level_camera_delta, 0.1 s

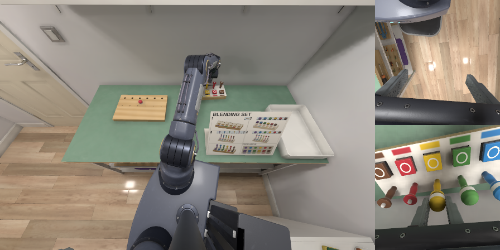R 159 671 785, 2 95 32, -100 1 3, 29. L -351 480 -190, 0 100 0, -26 0 -97, 110. Base. Head -75 60. Camera 1589, 0 87 50, 100 0 0

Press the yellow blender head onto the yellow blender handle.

R499506499499500500489 L500500500
